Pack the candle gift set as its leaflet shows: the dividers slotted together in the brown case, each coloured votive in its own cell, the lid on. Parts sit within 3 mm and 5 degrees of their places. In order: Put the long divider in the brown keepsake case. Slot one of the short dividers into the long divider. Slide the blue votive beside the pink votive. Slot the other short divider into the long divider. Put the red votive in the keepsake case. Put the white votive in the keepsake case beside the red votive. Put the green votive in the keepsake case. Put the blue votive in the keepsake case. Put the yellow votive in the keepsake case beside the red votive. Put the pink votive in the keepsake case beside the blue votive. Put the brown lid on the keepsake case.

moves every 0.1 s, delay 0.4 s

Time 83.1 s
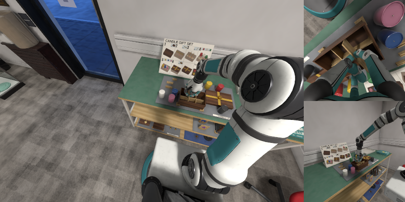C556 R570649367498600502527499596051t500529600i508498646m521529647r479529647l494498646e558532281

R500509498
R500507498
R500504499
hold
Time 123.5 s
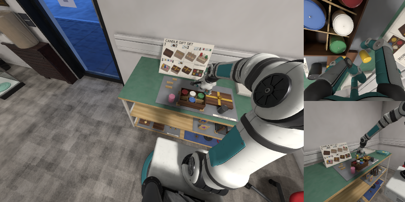C556 R597643381518593532577466553114t500528599i537488647m569595629r471540648l463488647e560531275

R529508526491524510500
R524507521493520508500t500500501
R519506516495516506500
R512502510497510504500t500500501
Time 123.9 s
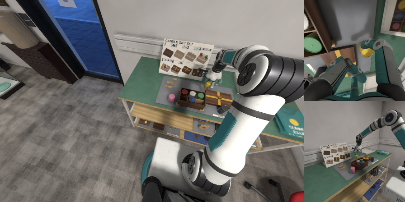C556 R612645395511599512598487517111t500528599i537488647m569595629r474536647l463488647e570542296

Rt500500499
hold
hold
hold
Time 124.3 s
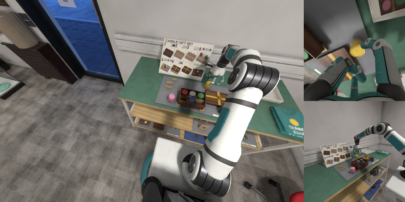C556 R621648403501600500599499489111t500528600i537488647m569595629r474536647l463488647e580558312

Rt500500502
Rr503495500l490497500
Rt500500501l485496502
Rt500500499l485496502
Rt500500498l485495501
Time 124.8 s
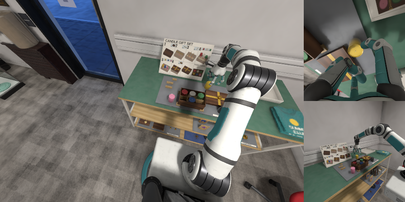C556 R622648404500600500599500488111t500528598i537488647m569595629r474536647l463488647e581560314

Rr501499500l485495500
Rt500499500l485495499
Rt500500501l485495498
Rl485495498
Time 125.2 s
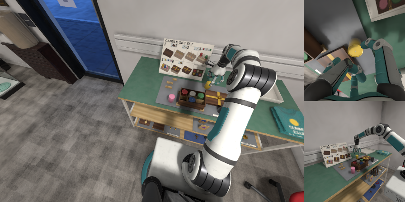C556 R622648404500600500599500488108t500528600i537488647m569595629r476532647l451484648e581560314

Rl485495497
Rt500500499l485495496
Rl485495495
Rl485495494
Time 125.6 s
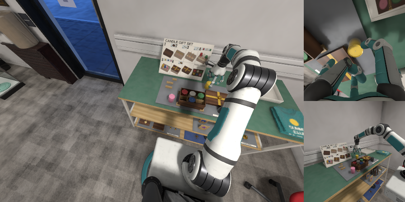C556 R622648404500600500599500488107t500528599i537488647m569595629r477531647l435479648e581560314

Rl486495494
R500501499t500500502l486495493
R500508500l488496493
R500515500t500500501l490497494
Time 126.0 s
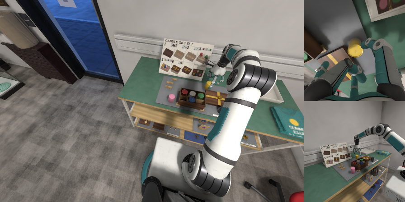C556 R622648404500600500599500488107t500528599i537488647m569595629r477531647l417473644e581560314

R500515499t500500498l492498495
R500511499
R500505499t500500499l495499497
Rt500500502l496499498
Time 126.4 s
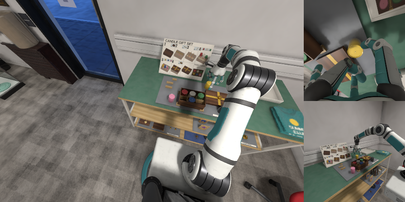C556 R622650404500600500599500488107t500528600i537488647m569595629r477531647l401467637e581561314

Rt500500502l496498497
Rl497499498
Ri492503500r505493500
Rt500500502
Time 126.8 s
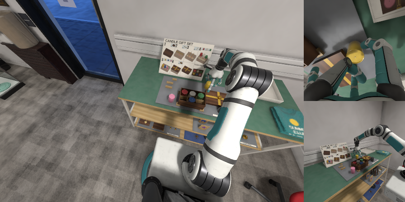C556 R622655404500600500599500488107t500528598i537488647m569595629r477531647l394466633e582563315

Rt500500504i492503500r505493500
Rt500500505i495502500
Rt500500504r503496499
Ri495502499r505494499
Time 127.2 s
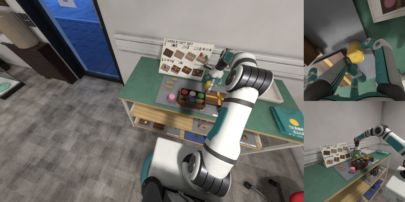C556 R622655404500600500599500488106t500528600i536488647m569595629r478530647l389464630e582562315

Ri493503498r506492497
Ri491504498r507491497
Ri490505496r508490495
Ri489506495r509490494
Rr510491495
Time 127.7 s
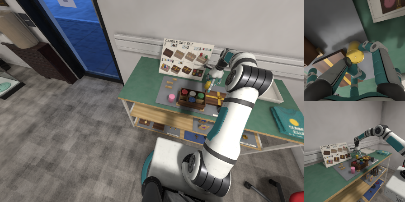C556 R622655404500600500599500488102t500528606i529490647m569595629r482525647l388464629e582562315

hold
hold
R496490496
R491479493
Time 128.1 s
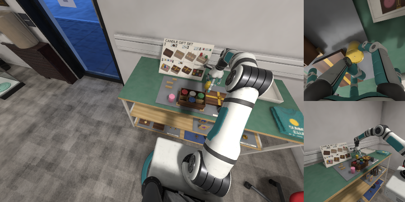C556 R622655404500600500599500488101t500528606i528490647m569595629r482523647l388464629e582562315

R482468487
R473463481
R467461478
R465464476
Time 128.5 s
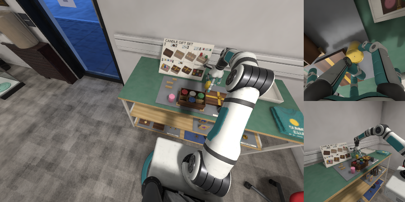C556 R620652403500600500599500488101t500528606i528490647m569595629r482523647l388464629e581561314

R462472474
R458480472
R455488471
R454495470
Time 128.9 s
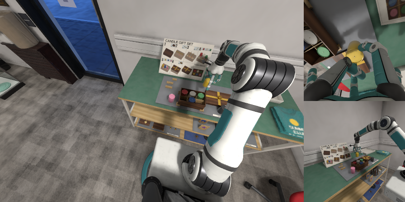C556 R608637395500600500599500488101t500528606i528490647m569595629r482523647l388464629e574549305

R455501470
R455504469
R456506470
R458508471
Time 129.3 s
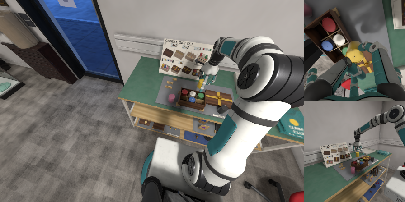C556 R589630383501600500599499488101t500528606i528490647m569595629r482523647l388464629e564537291

R467508477
R478505484
R489502492
R497499497500500501500
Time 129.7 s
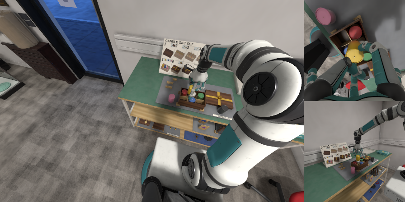C556 R569633370501600500599499488101t500528606i528490647m569595629r482523647l388464629e557531278

hold
hold
R502508499499500503500
R502518499498500505500
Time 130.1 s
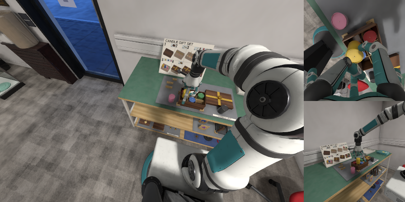C556 R561635365500600500599500488101t500528606i528490647m569595629r482523647l388464629e554530273

R502526499
R501529499500500501500
R501526498
R501520498
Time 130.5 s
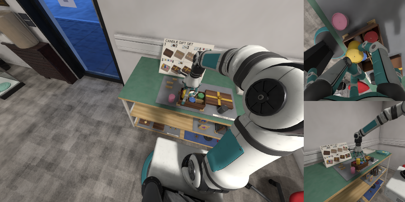C556 R561638365497600499599503488101t500528606i528490647m569595629r482523647l388464629e555530274

R500514499
R500509499
R501504499
hold
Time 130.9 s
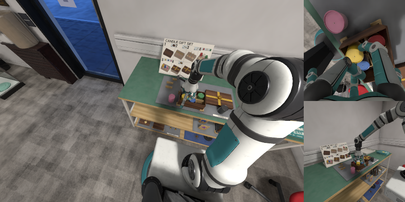C556 R561650365495600498599504488101t500528606i528490647m569595629r482523647l388464629e556532280

hold
hold
Rt500500496i507498500r498503500
Rr497505500
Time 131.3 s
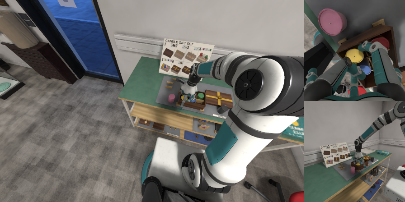C556 R561654365495600498599504488101t500528606i528490647m569595629r482523647l388464629e556533283

Ri507498499r496506500
Rr497503500
Ri500501500r501500500
Rt500500502i498501500
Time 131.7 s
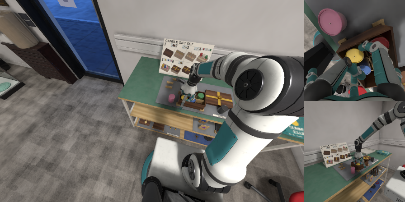C556 R561654365495600498599504488101t500528604i530489647m569595629r481524647l388464629e556533283

Rt500500503
Rt500500504
hold
hold
hold
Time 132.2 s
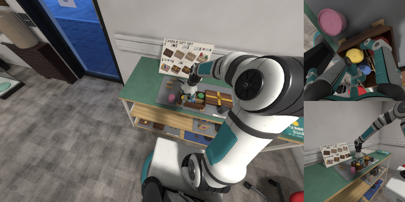C556 R561654365495600498599504488104t500528603i534489647m569595629r480527647l388464629e556533283

R500493498
R500487498501499500500
R497486499504494499500r500500499
R492488500507488498500
R489491500511482496500
R488493500514477495500
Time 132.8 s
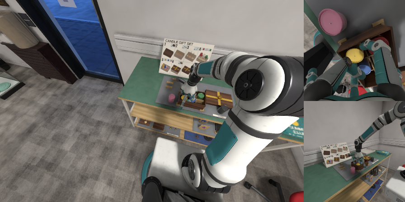C556 R561653365495600498599504488103t500528606i533489647m569595629r480526647l388464629e556533282

R487494499515475495500
R487496499516474495500
R487498499515474495500
R487499500513475495500
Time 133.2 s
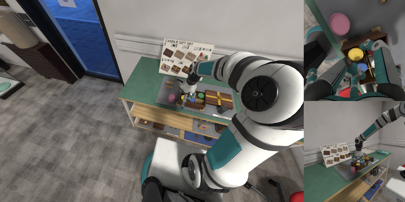C556 R558648365498600508600501505103t500528606i533489647m569595629r481526646l388464629e554530275

R487499502503475495500
R487499503492474495500
R486500503486474495500
R486501503486474494500
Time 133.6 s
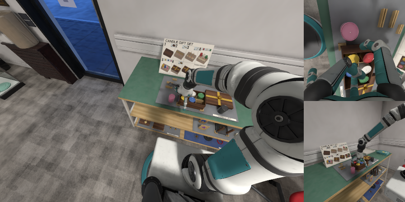C556 R552646366499595530590488542103t500528606i533489647m569595629r480526646l388464629e553528264

R486501503487474494500
R488502503487476495500
R491501502490482496500
R494500501493488497500
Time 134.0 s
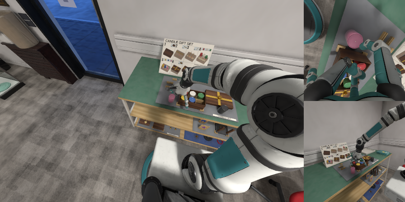C556 R545646367495597523565486574103t500528606i533489647m569595629r480526646l388464629e552529269

R497499499497494499500
R499500499499498500500
hold
hold
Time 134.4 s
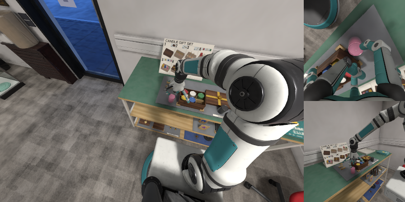C556 R540648368499600503535497594103t500528606i533489647m569595629r480526646l388464629e550532280

Ri504499500r497505500
hold
hold
hold
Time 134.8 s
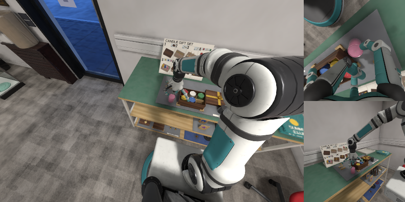C556 R539648368500600500529500596103t500528606i533489647m569595629r480526646l388464629e549532282

hold
hold
hold
hold
hold
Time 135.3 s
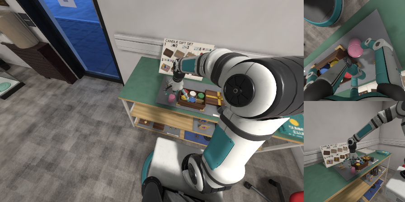C556 R539648368500600500529500596107t500528606i537488647m569595629r477531646l388464629e549532282

R501507499
R501515499
R501516499
R501512499
R500506499
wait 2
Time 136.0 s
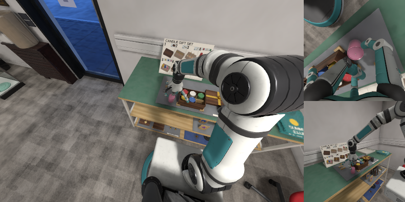C556 R539652368500600500529500596107t500528606i537488647m569595629r477531646l388464629e549533283

hold
Ri492503500r504494501
hold
Ri492503500r505493500
Ri495502500r504495499
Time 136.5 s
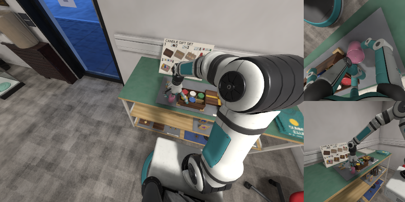C556 R539655368500600500529500596107t500528606i537488647m569595629r477531646l388464629e549534285

hold
Ri494502499r504495499
Ri492502498r505493498
Ri491503497r507491498
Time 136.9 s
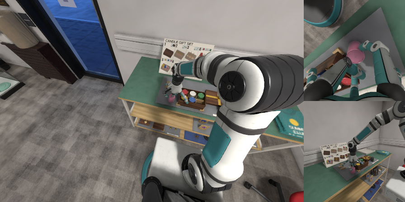C556 R539655368500600500529500596103t500528606i530490647m569595629r481526647l388464629e549534285

Ri489503496r508491496
Ri489505495r509491495
Ri489506495
hold
R501498498
R502490498
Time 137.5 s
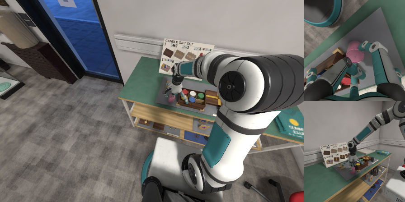C556 R539655369500600500529500596101t500528606i528489647m569595629r482524648l388464629e549534285

R504479498
R507466498501499500500
R510458497500497500500
R515454496500496500500
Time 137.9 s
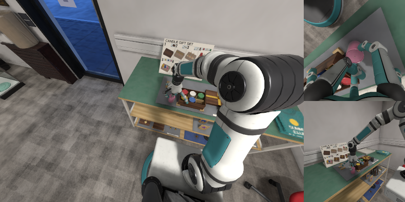C556 R539655368500600500529500596101t500528606i528489647m569595629r482523647l388464629e549534285

R521456494500497500500
R532465492500497500500
R541477489499496500500
R546488488499496500500
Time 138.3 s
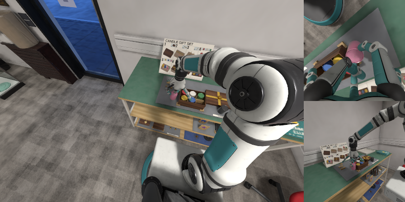C556 R541644368500600501528500596101t500528606i528489647m569595629r482523647l388464629e550531278

R548497488500497500500
R549503487500497499500
R548508487500496499500
R545513488500496499500
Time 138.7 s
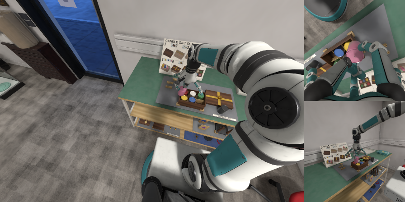C556 R555627365499600500522500598101t500528606i528489647m569595629r482523647l388464629e553529269

R542516489500497499500
R532514492500498500500
R521511494500499500500
R510506496500499499500
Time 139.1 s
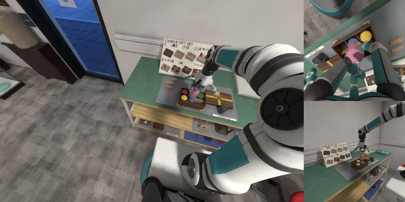C556 R576628360499600500516500599101t500528606i528489647m569595629r482523647l388464629e556528267

hold
hold
hold
hold
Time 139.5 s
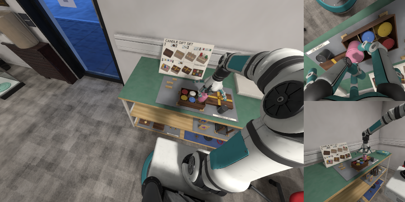C556 R590634356499600500513500599101t500528606i528489647m569595629r482523647l388464629e559529269

R500508500498501499500
R500519501497502498500
R500527501
R500529499
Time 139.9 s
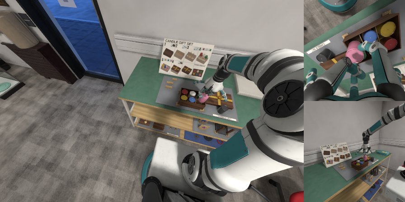C556 R591635356499600500512500599101t500528606i528489647m569595629r482523647l388464629e559529269

R500525498
R501519498
R501514498
R500510499
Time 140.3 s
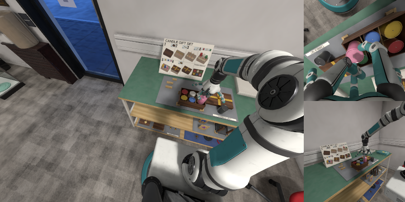C556 R590643357501600497514503599101t500528606i528489647m569595629r482523647l388464629e561530274

R500505499
hold
hold
Rt500500496i507498500r498503500l506502505
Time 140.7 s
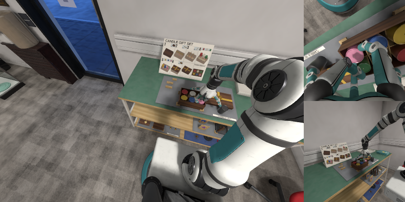C556 R591652356501600497514503599101t500528606i528489647m569595629r482523647l388464629e562532279

Rr497505500l512504509
Ri507498499r496506500l512504509
Rr498503500l511503508
Ri500501500r501500500l510503507
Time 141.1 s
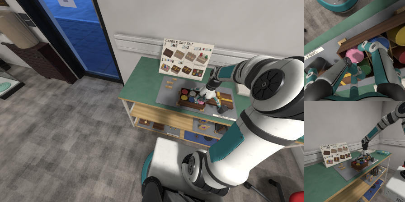C556 R590654356501600497514502599101t500528606i528489647m569595629r482523647l389464629e563532279

Rt500500498i498501501r502497500
hold
Rt500500498i498501500r501499500
hold
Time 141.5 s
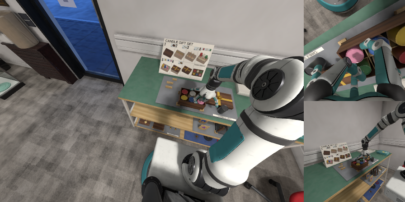C556 R590654356501600497514502599105t500528603i535487646m569595629r479528647l401468639e563532279

hold
R500493499t500500499i500501500
R503487500501501500500t500500498
R514483502507501498500
R527481505513502496500t500499500
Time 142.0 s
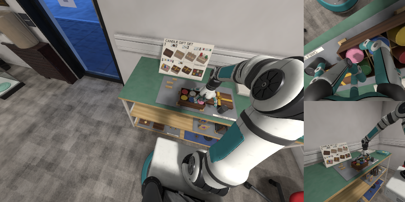C556 R590654356501600497514503599102t500528600i532488647m569595629r481525647l407470643e563532279

R539483508520503494500t500500502
R547488510524504493500
R552494511521504495500
R553501512516504497500t500500498
